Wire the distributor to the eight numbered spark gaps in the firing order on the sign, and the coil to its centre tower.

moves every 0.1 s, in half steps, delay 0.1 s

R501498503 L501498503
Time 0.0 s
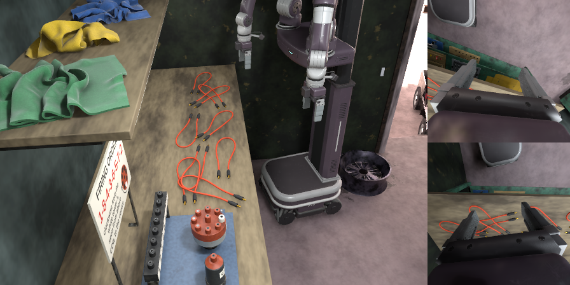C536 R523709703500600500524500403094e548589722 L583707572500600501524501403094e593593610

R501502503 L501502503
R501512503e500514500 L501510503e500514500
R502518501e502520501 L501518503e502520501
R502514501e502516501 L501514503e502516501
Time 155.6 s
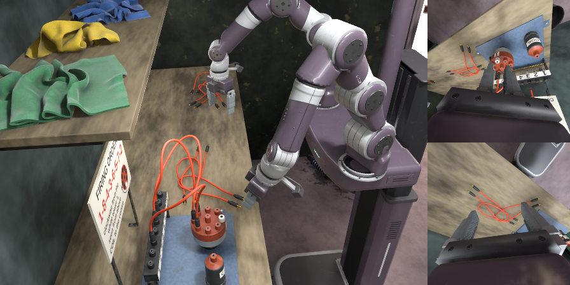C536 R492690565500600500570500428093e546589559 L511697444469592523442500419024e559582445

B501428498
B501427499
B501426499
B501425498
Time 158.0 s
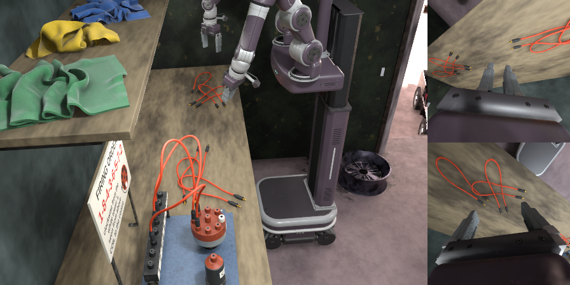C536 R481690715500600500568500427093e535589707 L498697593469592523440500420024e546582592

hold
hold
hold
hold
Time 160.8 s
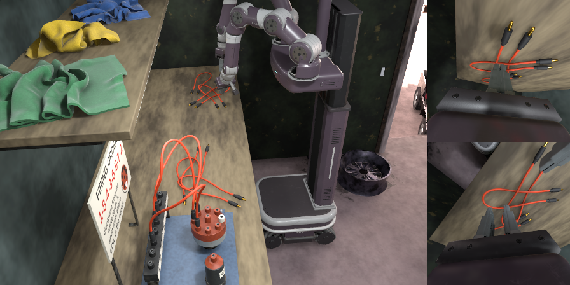C536 R495729728494599491444489418023e523607723 L491743694479582553407501462001e520629651

R517538511504538496500 L501500507
R518538513505536494500
R518538513505536494500
R518536513504534496500
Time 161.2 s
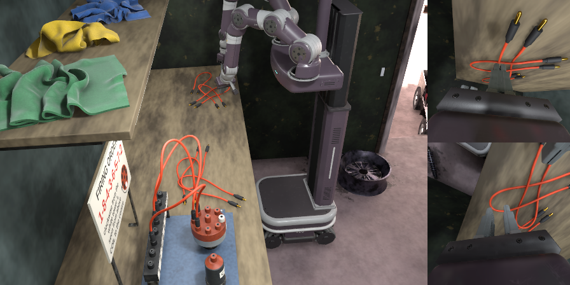C536 R499738731496600495423494437023e519613726 L491744697478581554407500462001e520631653

R518534513504532496500
R515528510504526496500
R513520506506518496500 Le512506488
R507508504504510497500
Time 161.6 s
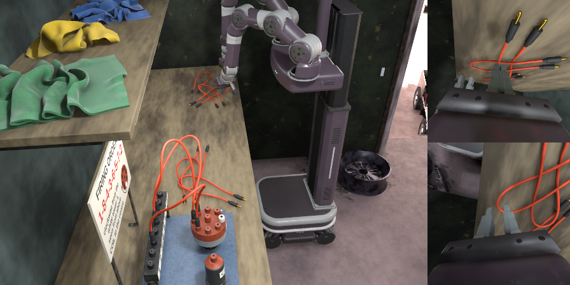C536 R502746734499600498410499456023e513619730 L491744697478581554407500462001e520631653

hold
hold
R504500497
hold
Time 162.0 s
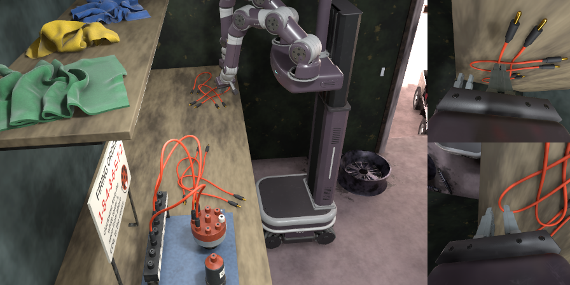C536 R502747735500600500408500460023e511620731 L491744697478581554407500462001e522631652

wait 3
L501498498
hold
hold
L502498496
hold
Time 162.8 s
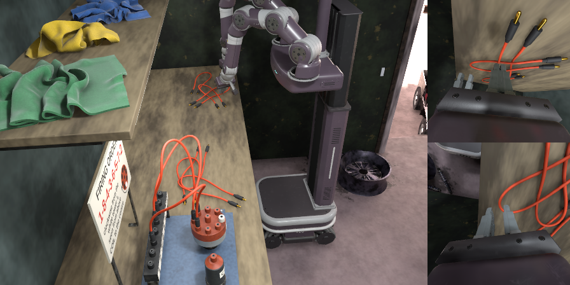C536 R502747735500600500408500460023e510620731 L491744697478581554407500462001e522632651

hold
R500508496501506503500 L500514496
R499522493501510503500 L499530493
R499530493500512500500 L500532491
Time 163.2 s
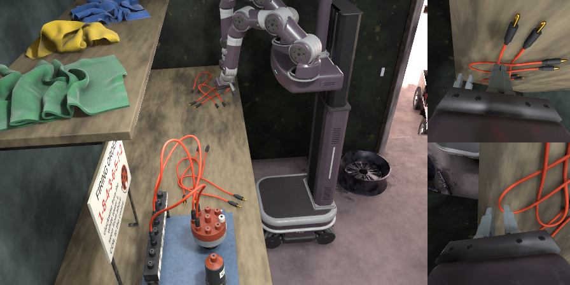C536 R502749734500600500407500463023e511621730 L491746697478582554407500462001e522633651

R499530493500514500500 L500526491
R498526495 L501520494
R500522496501506503500 L501514498
R501518498 L501510498
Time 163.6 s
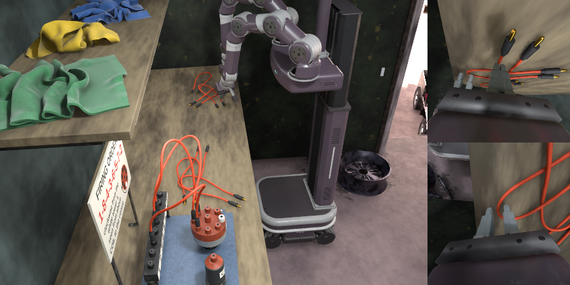C536 R502755733500600500405500470023e511628729 L490752696478581554407500462001e520638651

R501516498 L504510497
R503510499 L501510498
L501510498
L501506498
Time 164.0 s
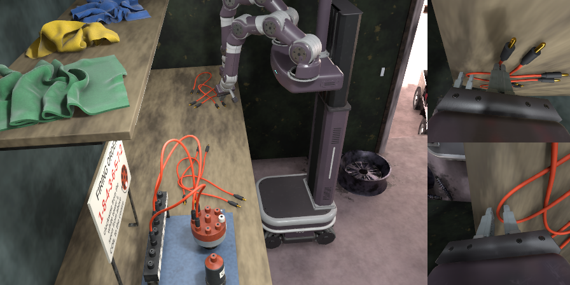C536 R502758733499600500404499471023e511631729 L490755696478581554407500462001e520641652

hold
R501500498500500500477
hold
hold
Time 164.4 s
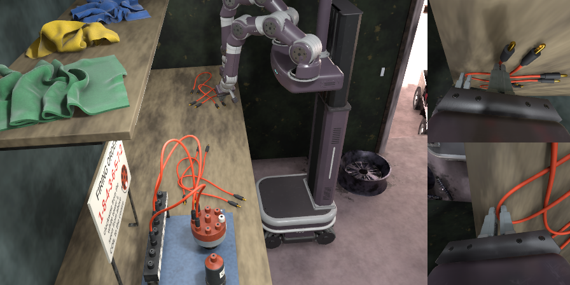C536 R502758733499600500404499471007e511631729 L490755696478581554407500462001e520642652

R498500499 L503502499500502500500
hold
hold
R498488499 L503506499
